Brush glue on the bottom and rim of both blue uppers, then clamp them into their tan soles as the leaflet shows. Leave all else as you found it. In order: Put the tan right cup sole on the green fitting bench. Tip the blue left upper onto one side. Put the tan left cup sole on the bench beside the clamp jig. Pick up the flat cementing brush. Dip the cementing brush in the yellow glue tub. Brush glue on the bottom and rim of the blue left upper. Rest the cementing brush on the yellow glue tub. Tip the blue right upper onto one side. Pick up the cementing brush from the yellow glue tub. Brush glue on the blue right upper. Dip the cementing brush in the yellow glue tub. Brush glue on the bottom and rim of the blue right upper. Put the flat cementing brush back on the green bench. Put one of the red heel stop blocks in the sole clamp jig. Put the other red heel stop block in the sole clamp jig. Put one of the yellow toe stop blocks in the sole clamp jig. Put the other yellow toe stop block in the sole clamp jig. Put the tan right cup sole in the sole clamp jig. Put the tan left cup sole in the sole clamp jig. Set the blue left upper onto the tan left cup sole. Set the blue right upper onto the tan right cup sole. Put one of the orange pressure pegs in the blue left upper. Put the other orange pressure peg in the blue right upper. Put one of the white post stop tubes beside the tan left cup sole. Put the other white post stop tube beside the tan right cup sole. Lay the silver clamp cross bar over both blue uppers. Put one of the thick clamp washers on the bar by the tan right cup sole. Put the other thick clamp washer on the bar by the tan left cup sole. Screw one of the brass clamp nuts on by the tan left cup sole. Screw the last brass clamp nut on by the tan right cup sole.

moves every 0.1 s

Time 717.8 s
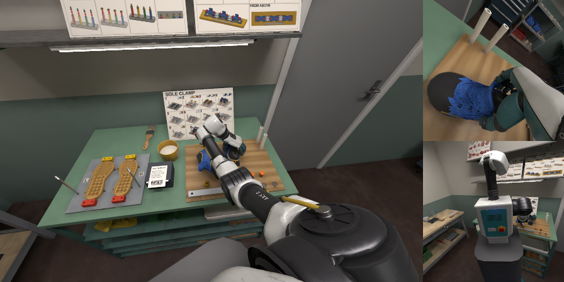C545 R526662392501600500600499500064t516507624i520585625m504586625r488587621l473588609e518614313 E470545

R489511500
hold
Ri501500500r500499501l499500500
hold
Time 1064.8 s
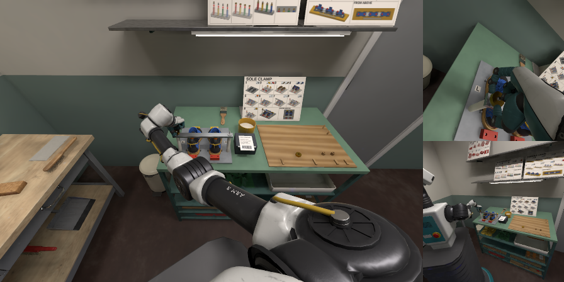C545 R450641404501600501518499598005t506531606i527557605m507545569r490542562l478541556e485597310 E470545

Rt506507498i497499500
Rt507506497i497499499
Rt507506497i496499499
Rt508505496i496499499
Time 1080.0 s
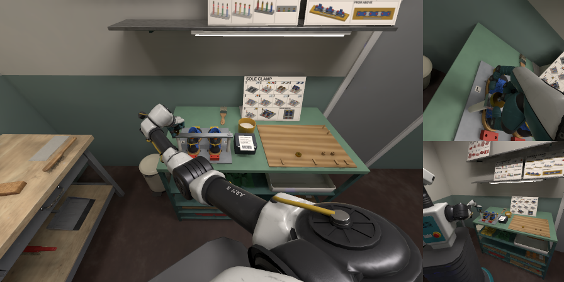C545 R449642404500600501518499598013t504528606i531566608m507545569r490542562l478541556e486597309 E470545

Rt504510498i496491498
Rt507512497i495491497
Rt507509498i496494498
Rt506508498i497498499
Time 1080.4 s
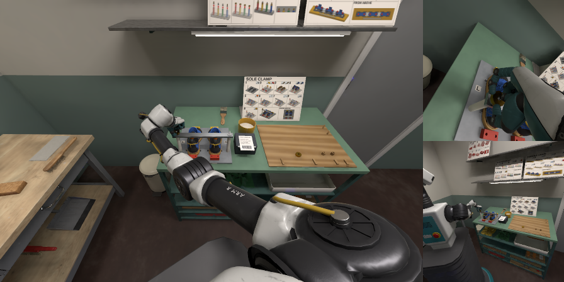C545 R449642404500600501518499598005t507532606i527557606m507545569r490542562l478541556e485597310 E470545

Rt506507497i497499499
Rt506506496i496500499
Rt507506496i495500499
Rt506504496
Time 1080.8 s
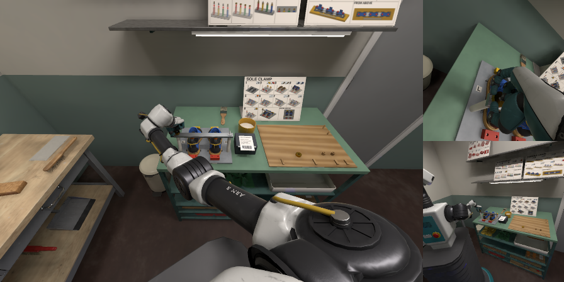C545 R449642404500600501518499598003t514534606i523558606m507545569r490542562l478541556e486597310 E470545

Rt505503497i496500500
Rt504503497i497500500
Rt503502499
Rt501492502i498509502
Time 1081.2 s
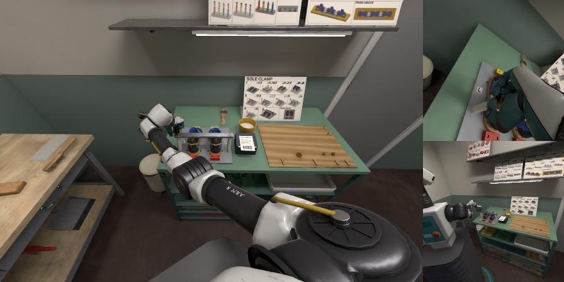C545 R449642404500600501518499598000t520537603i519558606m507545569r490542562l478541556e486597309 E470545

Rt500490502i498512502
Rt499491502
Rt495496501i503505501
Rt488499500i509500500
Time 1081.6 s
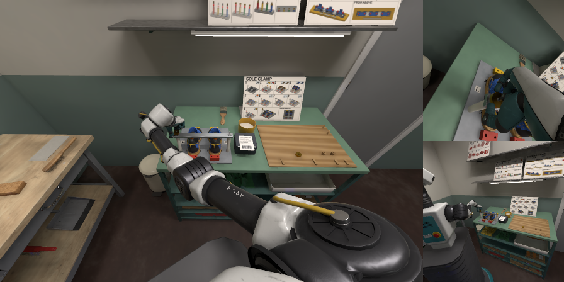C545 R450641404500600501518499598015t519527605i518570608m507545569r490542562l478541556e486597309 E470545

Rt485502500i513496500
Rt488504500i511494500
Rt495506500i504493499
Rt502509499i498492498
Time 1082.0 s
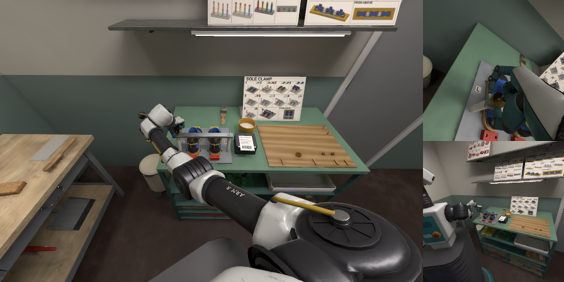C545 R449642404500600501518499598011t504529606i532564608m507545569r490542562l478541556e486597310 E470545

Rt505511498i494491497
Rt507510498
Rt506508498i497497499
Rt506507497i498499499
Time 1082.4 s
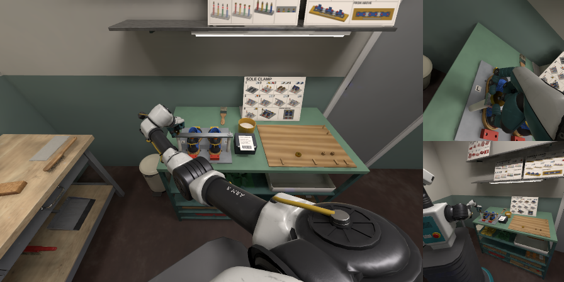C545 R449641404500600501518499598004t508532607i527557606m507545569r490542562l478541556e485597310 E470545

Rt506506496i497500499
Rt507506496i496500500
Rt506505496i495500500
Rt505504497i496500500
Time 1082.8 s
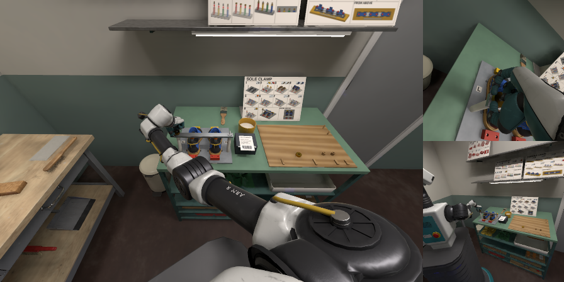C545 R449642404500600501518499598003t516534606i522558606m507545569r490542562l478541556e486597310 E470545

Rt504503497i496500500
Rt504502499
Rt500492502i497508502
Rt500491502i498511502
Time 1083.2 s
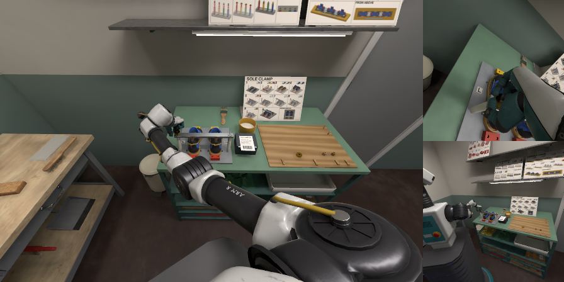C545 R449642404500600501518499598001t520536604i519559606m507545569r490542562l478541556e486597309 E470545

Rt500491501i498511502
Rt497495500i501507501
Rt491498500i507502500
Rt486501501i512498500
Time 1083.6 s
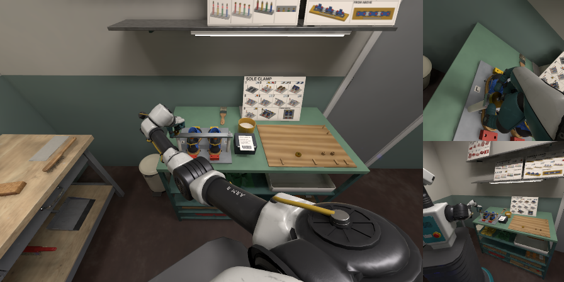C545 R450642404500600501518499598016t516527605i520570608m507545569r490542562l478541556e485597309 E470545

Rt486503500i512495500
Rt492505500i507494500
Rt499508499i500492499
Rt505511499i496491498
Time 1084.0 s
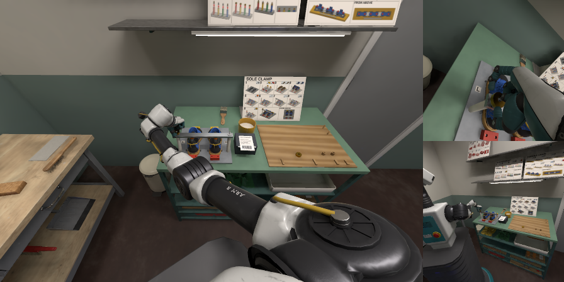C545 R449642404500600501518499598010t504529606i531564607m507545569r490542562l478541556e486597310 E470545

Rt506512497i495491497
Rt507509498i497495498
Rt506507497i497499499
Rt507506497
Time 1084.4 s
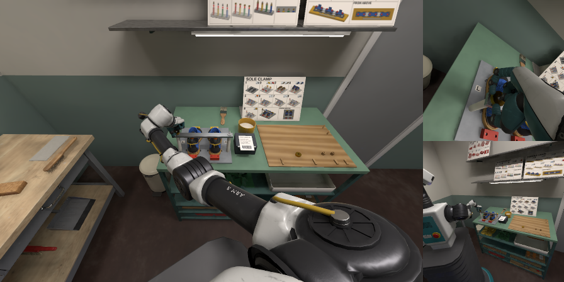C545 R449641404500600501518499598004t508532607i527557606m507545569r490542562l478541556e485597310 E470545

Rt507506496i496500499
Rt507505496i496500499
Rt505504497i495500500
Rt504503497i495500500
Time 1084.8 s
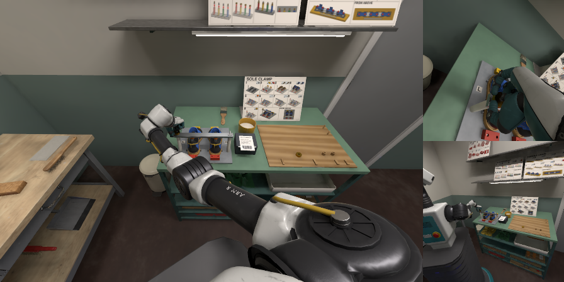C545 R449642404500600501518499598002t517535605i522558605m507545569r490542562l478541556e486597310 E470545

Rt504503498i497500500
Rt503501499
Rt500491502i498510502
Rt500489502i498512502
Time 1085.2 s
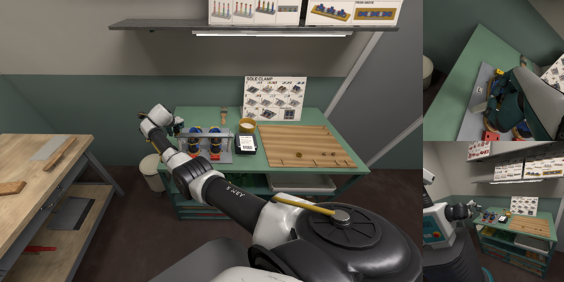C545 R449642403500600501517499598002t520536604i519560606m507545569r490542562l478541556e486597309 E470545

Rt498491502
Rt493496501i504505501
Rt488500501i511499501
Rt485502500i513496500
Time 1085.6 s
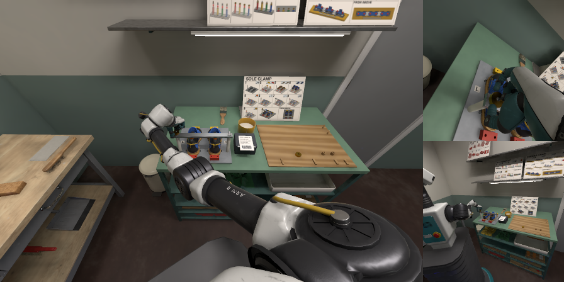C545 R450642404500600501518499598016t513527606i522570608m507545569r490542562l478541556e485597310 E470545

Rt489504500i509494500
Rt496507499i503493499
Rt503510498i497492498
Rt507512497i495491497
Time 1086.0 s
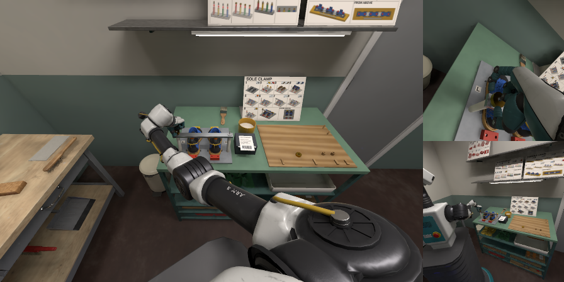C545 R450642404501600501518499598009t504530606i530561607m507545569r490542562l478541556e486597310 E470545

Rt507509498
Rt506508498i497497499
hold
Rt505507497i498499499
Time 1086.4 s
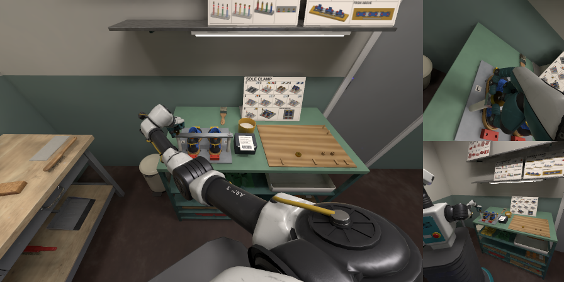C545 R449642404500600501518499598004t508532607i526558606m507545569r490542562l478541556e485597310 E470545

Ri497499499
Rt506506496i497499499
Rt504505496i497500499
Rt503504496
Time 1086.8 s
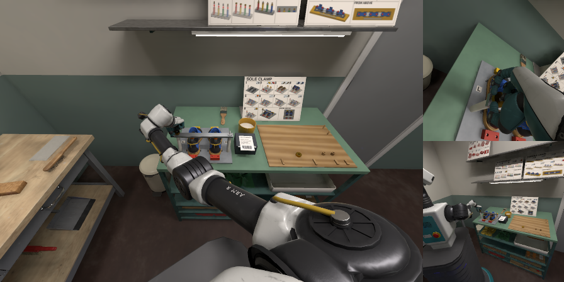C545 R449642404500600501518499598003t514533607i523558605m507545569r490542562l478541556e486597310 E470545

Ri498500500
Rt497496499i500507502
Rt496494500i502510502
Rt495493500i502510502
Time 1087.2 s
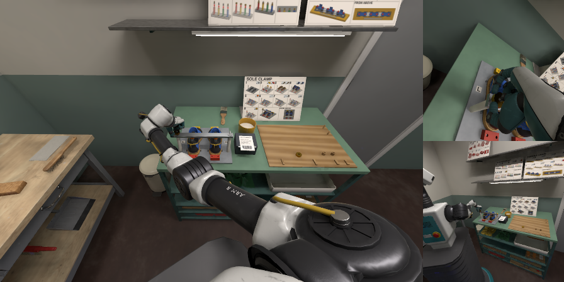C545 R449642404501600501518499598009t514530606i523564607m507545569r490542562l478541556e486597310 E470545

Rt495497500i503505501
Rt493500500i505500500
Rt492502500i507497500
Rt492503500i506496500
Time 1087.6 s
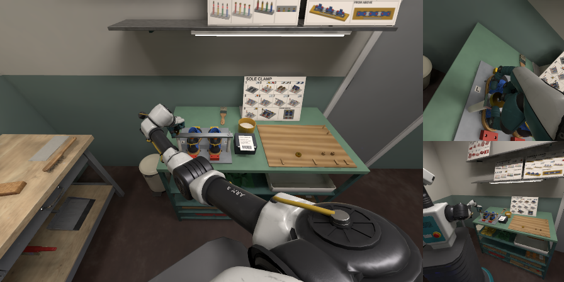C545 R449642404500600501518499598014t507527606i529568608m507545569r490542562l478541556e485597309 E470545

Rt497505500i503495500
Rt503508499i498493499
Rt507511497i495491497
Rt508510497i495493497
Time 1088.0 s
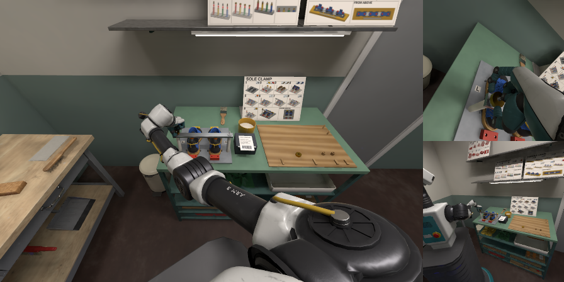C545 R450642404501600501518499598007t505530606i529560607m507545569r490542562l478541556e485597310 E470545

hold
Ri498498499
Rt505508498
hold
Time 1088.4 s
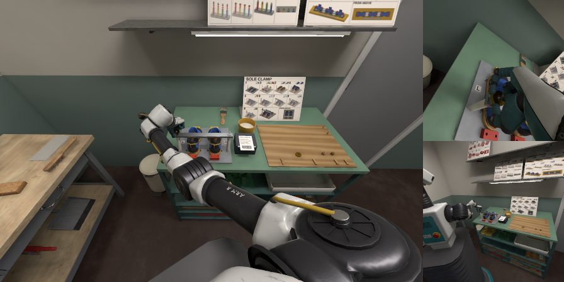C545 R449642404500600501518499598004t509532607i527558606m507545569r490542562l478541556e485597310 E470545

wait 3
Rt503506496i498499499
Rt502507495i499498499
Rt500504496i501501500
Rt496499498i504506502
Rt495497498i505508502
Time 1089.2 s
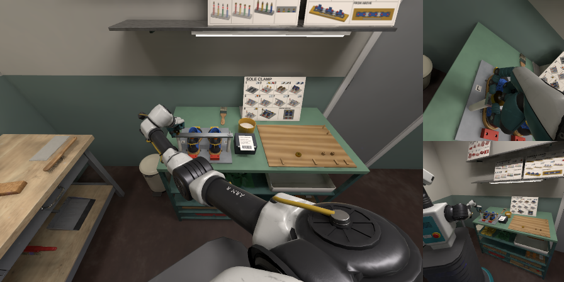C545 R449642404500600501518499598005t509532607i528559606m507545569r490542562l478541556e485597310 E470545

Rt497496498i501508501
Rt503497499i495506501
Rt509498499i490505500
Rt511499499i490503500
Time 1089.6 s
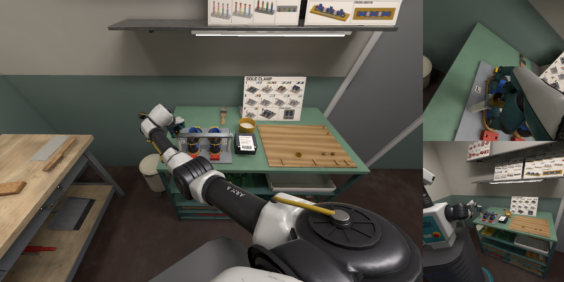C545 R450642404501600501518499598015t510527606i525569608m507545569r490542562l478541556e486597309 E470545

Rt499500500i502499500
Rt499498501i499500500m500499503r500500502l500500501
Rt501497501i496500500m500499505r500498503
Rt505500500i494498499r500499503l501498503
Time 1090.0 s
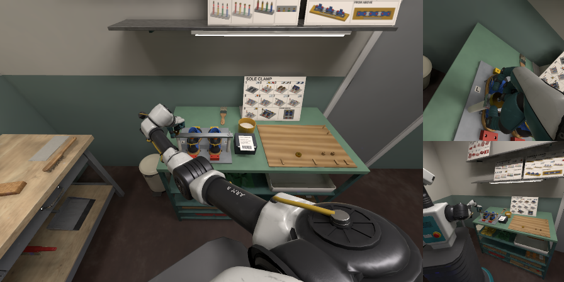C545 R450642404500600501518499598017t513525606i521570608m507544572r490541564l478541557e485597309 E470545

Rt504505500i497495500r500499502
Rt502505500
Rt501504500i500495500
Ri500500499
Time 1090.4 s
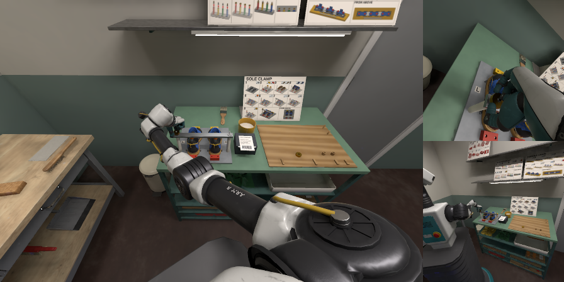C545 R449641404500600501518499598011t517529607i517566608m507544574r490540566l479539559e485597309 E470545

Rt500499500
Rt500499499i501497498
Rt500501498i501494498m500500497r500500497l500500498
Rt500504498i501492498l501500497
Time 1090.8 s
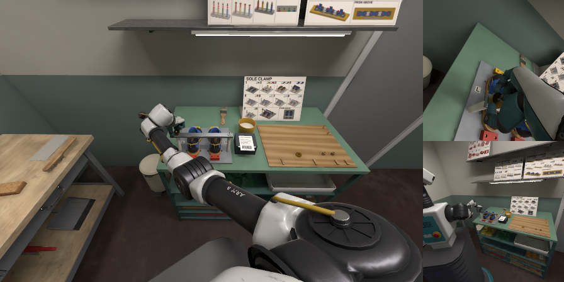C545 R450642404500600501518499598011t517529605i518566608m507544573r490540565l479539558e486597309 E470545

Rm500500497r500500497
Ri501492498m500500497r500500497l501501497
Ri501492497m500500497r500500497
Rm500500497r500500497l500500498
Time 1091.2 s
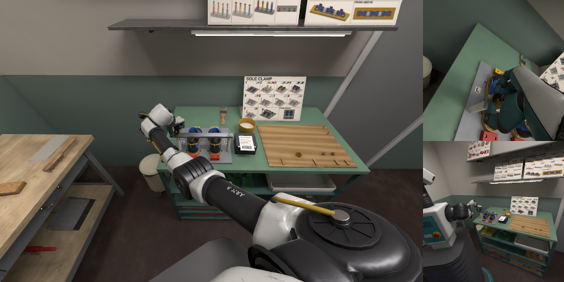C545 R450641404500600501518499598011t517529606i518566608m507544569r490540561l479540555e486597309 E470545

Rm500500497r500500497l500500498
Rm500500497l500500498
Rm500500497r500501497l500501498
Rm500500497
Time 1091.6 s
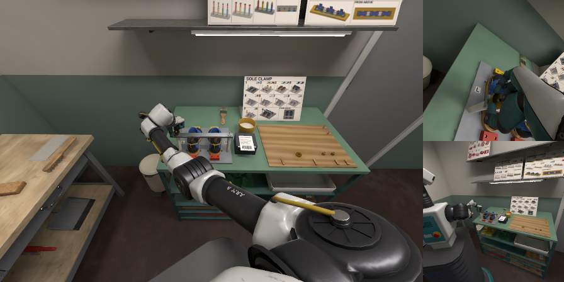C545 R450641404500600501518499598011t517529606i517566608m507544565r490540558l479540552e486597309 E470545

hold
Rm500501498r499501499l500501499
hold
hold
Rr500502499
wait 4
Rt501505498i501495498m500500501r500500501l500500501
Rt500499500i500503500m500500502r500499502
Rt500497500i501505500m500500503l500499502
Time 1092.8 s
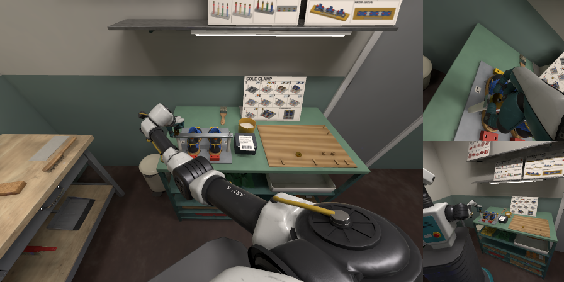C545 R450641404500600501518499598011t518529606i518566608m507545564r490543557l478542552e486597309 E470545

Rt496497500i504504500r500499502l501499502
Rt490499500i509500500m500500502r500500502
Rt487502500i512496500m500500502r500500502l501500502
Rt488503500i510495500
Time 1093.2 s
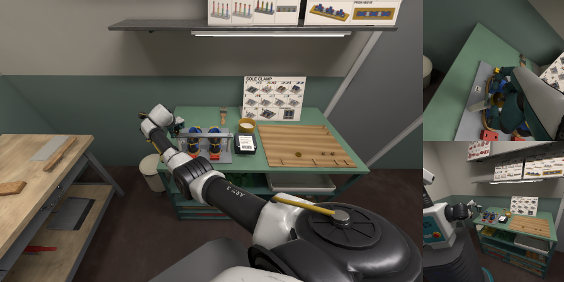C545 R449642404500600501518499598014t509527606i527568608m507545566r490542559l479541554e485597309 E470545

Rt495505500i504494500m500500502r500500501
Rt502509499i498492498r500500501l500500501
Rt506512498i494491497
Rt508510498
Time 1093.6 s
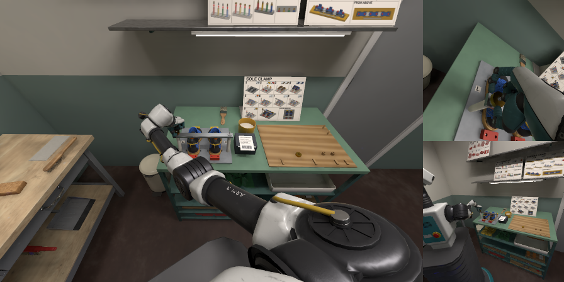C545 R450642404500600501518499598007t504531607i528559607m507545568r490542561l479541555e485597310 E470545

Rr500500501
Rt507507497i498498499
Rt506507497i497499499m500500501
Rt506506496i496499499l500500501
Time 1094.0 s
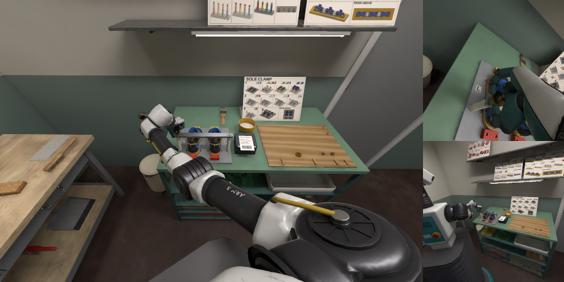C545 R449642404500600501518499598005t509532608i526558607m507545569r490542562l478541556e485597310 E470545

Rt507506496i496499499
Rt505504496i496499499
Rt504504497i496500500
Rt504503498
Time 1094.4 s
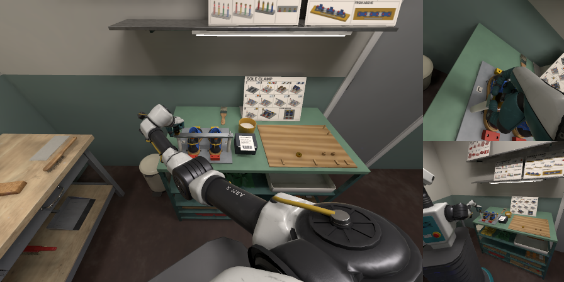C545 R449642404500600501518499598002t517535604i520559606m507545569r490542562l478541556e486597309 E470545

Rt500494501i497507502
Rt499491502i498510502
Rt499491502i499511502
Rt497495501i501507501
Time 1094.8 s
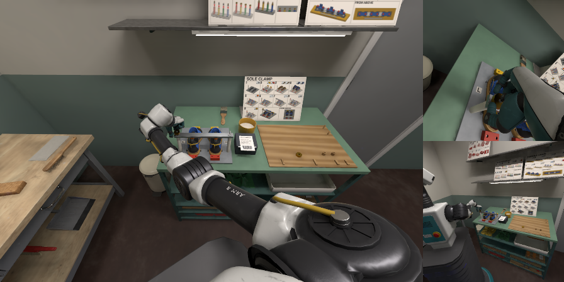C545 R449641404501600501518499598013t517528606i518567608m507545569r490542562l478541556e486597309 E470545

Rt493499500i507502500
Rt488501500i511498500
Rt487503500i512495500
Rt492505500i507494500
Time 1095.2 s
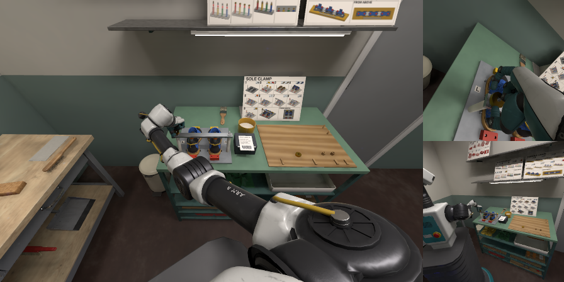C545 R449642404500600501518499598014t506527606i529568608m507545569r490542562l478541556e485597309 E470545

Rt499508499i500493499
Rt505511498i495491498
Rt506512497i494491497
Rt507509498i496495498
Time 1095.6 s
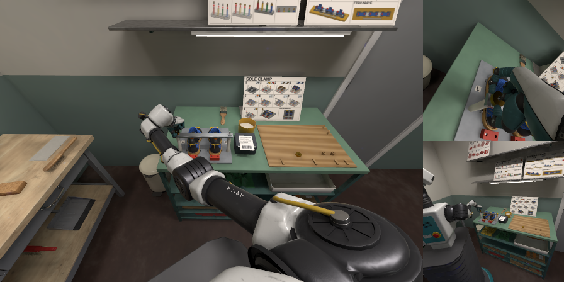C545 R449642404500600501518499598005t505531607i527558607m507545569r490542562l478541556e485597310 E470545

hold
Rt507507497i498499499
Rt506506496i497499499
Rt507506496i496500499
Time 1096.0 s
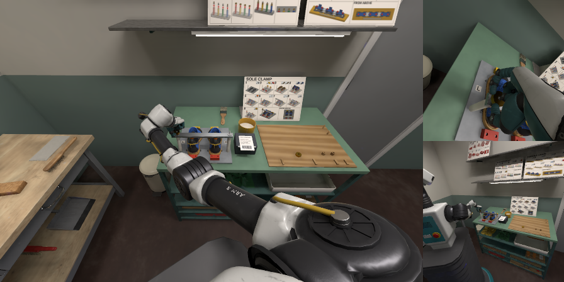C545 R449642404500600501518499598004t511533607i525558607m507545569r490542562l478541556e485597310 E470545

Rt506505496i496499499
Rt505504497i496500499
Ri496500499
Rt502502498
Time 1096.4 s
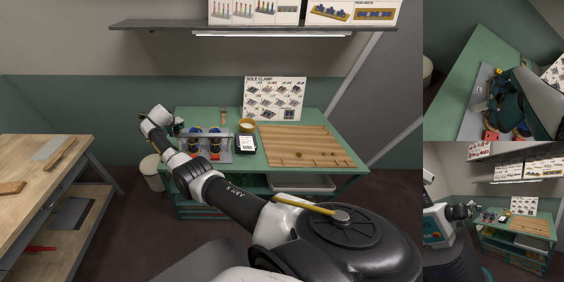C545 R449642404500600501518499598001t518536604i520559606m507545569r490542562l478541556e486597309 E470545

Rt499492502i497508502
Rt499490502i498511502
Rt498491502i500511502
Rt495496500i505505501
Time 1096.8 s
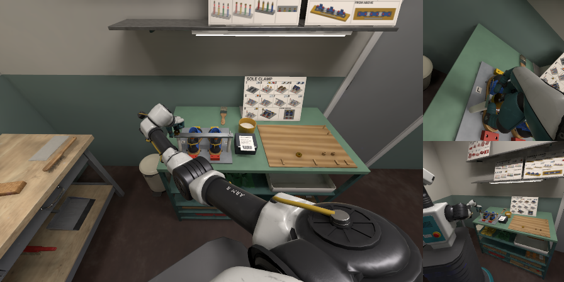C545 R450641404501600501518499598014t517528606i517568608m507545569r490542562l478541556e486597309 E470545

Rt489500500i510500500
R499499499t487502500i512496500
Rt490504500i509495500
Rt496506500i503493500
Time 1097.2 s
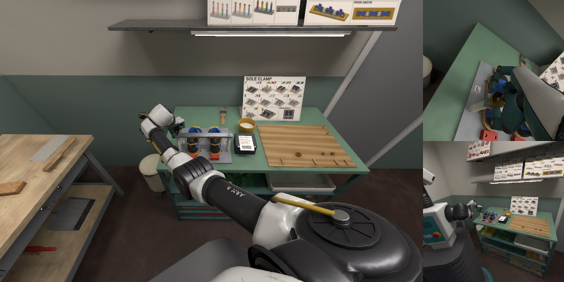C545 R449642404500600501518499598013t504527606i530567608m507545569r490542562l478541556e485597310 E470545

Rt503510498i497491498
Rt506512497i494490497
Rt507510498i495494498
Rt507508498
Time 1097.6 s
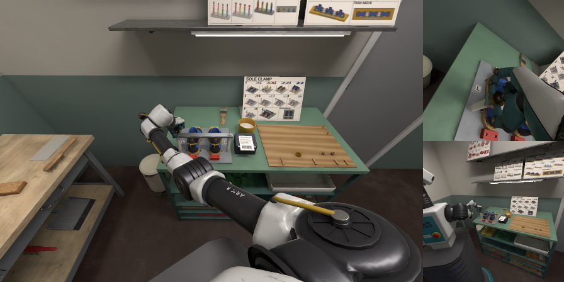C545 R449642404500600501518499598005t506531607i527558607m507545569r490542562l478541556e485597310 E470545

hold
Rt506507497i497499499
Rt506506496i496499499
Rt507506495i495499498
